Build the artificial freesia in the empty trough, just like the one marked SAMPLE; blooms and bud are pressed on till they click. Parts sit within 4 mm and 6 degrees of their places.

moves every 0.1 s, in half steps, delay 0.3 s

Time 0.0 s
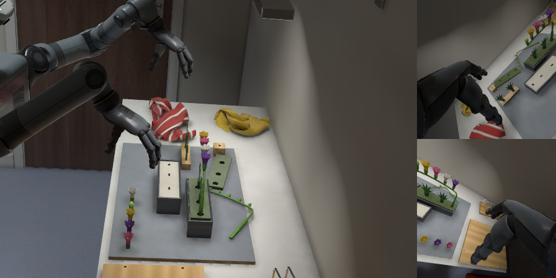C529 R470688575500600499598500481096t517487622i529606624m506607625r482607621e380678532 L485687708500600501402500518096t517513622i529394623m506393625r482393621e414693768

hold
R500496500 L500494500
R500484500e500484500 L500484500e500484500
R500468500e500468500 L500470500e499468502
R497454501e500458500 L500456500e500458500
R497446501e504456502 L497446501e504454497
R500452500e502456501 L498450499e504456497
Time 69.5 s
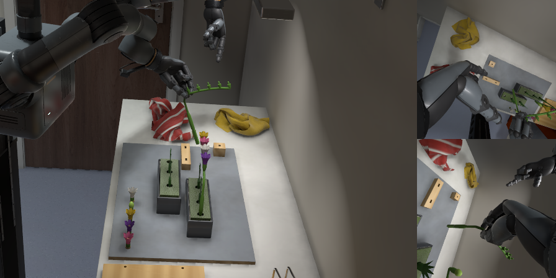C529 R500693678562569461551503586002t517538623i524556624m506556624r486543557e449615599 L518673732474552419465416458070t517512622i529395624m506456575r487459566e436653768

R495508488511546513500
R493508487511544513500
R493510487514544512500
R491510486515546510500
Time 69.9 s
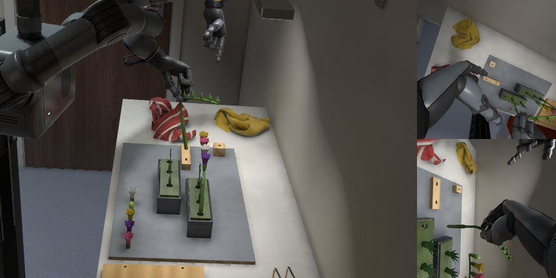C529 R498695676537578450576505564002t517538623i524556624m506556624r486543557e450618604 L518673732475552419465417457070t517512622i529395624m506456575r487459566e436653768

R492512485513544509500
R492512485514540507500
R492512485513536505500
R491514486512530504500
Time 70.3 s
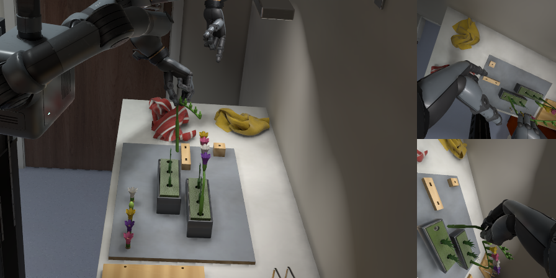C529 R496698673513586450593507536002t517538623i524556624m506556624r486543557e452621607 L518673732475552419465417457070t517512622i529395624m506456575r487459566e436653768

R492518489508524502500
R496522491506516501500
R497522494504510502500
hold
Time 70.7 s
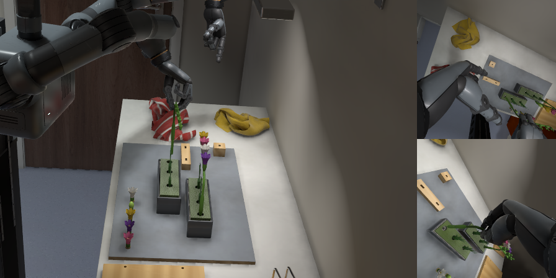C529 R493701670497590458599509510002t517538623i524556624m506556624r486543557e453623606 L518673732475552419465417457070t517512622i529395624m506456575r487459566e436653768

hold
hold
hold
Rt501513496r500500499
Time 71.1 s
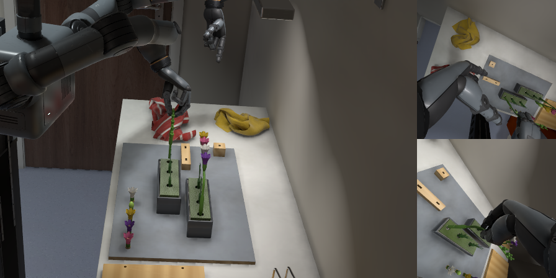C529 R492705669492592461600509502002t517538623i524556624m506556624r486543557e454625606 L518673732475552419465417457070t517512622i529395624m506456575r487459566e436653768

R500500500
R500502500498498499500
R501502498496496498500
R499502497496494500500
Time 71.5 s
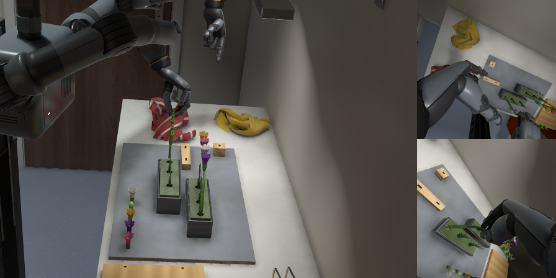C529 R492705669492592461600509502002t517538623i524556624m506556624r486543557e454625606 L518673732475552419465417457070t517512622i529395624m506456575r487459566e436653768

R498504499
R498512499498498499500
R500516500
R500518500
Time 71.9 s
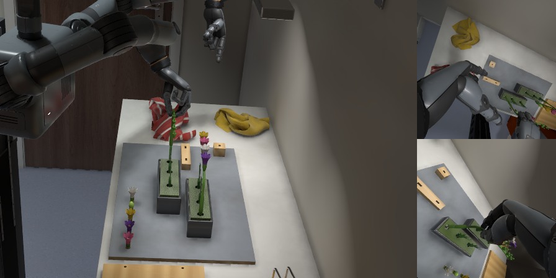C529 R493705669494591458599509505002t517538623i524556624m506556624r486543556e454625606 L518673732475552419465417457070t517512622i529395624m506456575r487459566e436653768

R500514500
hold
hold
hold
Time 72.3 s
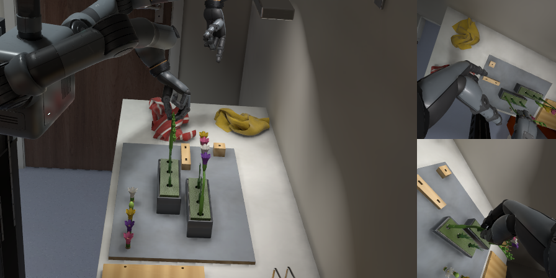C529 R493708669494590458599509505002t517538623i524556624m506556624r486543556e455626607 L518673732475552419465417457070t517512622i529395624m506456575r487459566e436653768

R498500499
hold
R498502499
R498502499
R498504499
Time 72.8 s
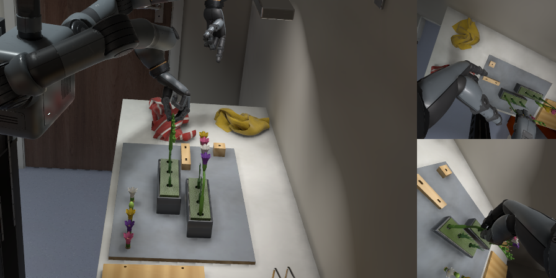C529 R492709669494591458599509505002t517538623i524556624m506556624r486543556e455627608 L518673732475552419465417457070t517512622i529395624m506456575r487459566e436653768

hold
R500502500
R500502500
R500502500
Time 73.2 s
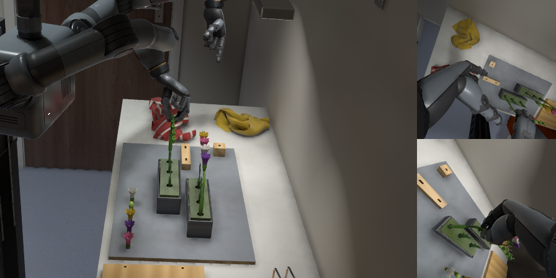C529 R492710669494591458599509505002t517538623i524556624m506556624r486543556e455627608 L518673732475552419465417457070t517512622i529395624m506456575r487459566e436653768

R500502500
hold
hold
R498502499
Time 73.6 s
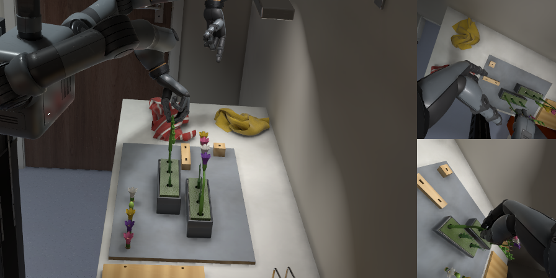C529 R492710669494590458599509505002t517538623i524556624m506556624r486543556e455627608 L518673732475552419465417457070t517512622i529395624m506456575r487459566e436653768

hold
R500504500t502513495m500492496
R500506500
R500510500
R500510500
